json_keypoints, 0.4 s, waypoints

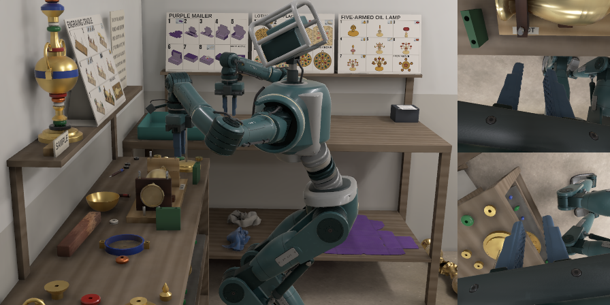R 320 -319 952, -2 0 -100, -100 0 2, 23. L 320 322 952, -1 0 -100, 0 -100 0, 26. Base. Camera -248 2024 1420, 23 -94 -25, -97 -24 1
{"right": {"points": [322.3, -318.9, 1072.1, 342.1, -319.4, 951.8, 298.7, -319.5, 952.5]}, "left": {"points": [321.2, 321.8, 1072.2, 319.7, 298.5, 952.2, 319.7, 344.9, 952.2]}, "base": [0.0, 0.0, 0.000]}

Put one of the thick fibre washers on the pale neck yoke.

{"right": {"points": [322.5, -319.7, 1071.8, 342.2, -320.0, 951.4, 298.9, -320.1, 952.1]}, "left": {"points": [321.3, 321.1, 1072.4, 319.8, 297.9, 952.4, 319.8, 344.2, 952.4]}, "base": [10.7, -52.1, 0.153]}
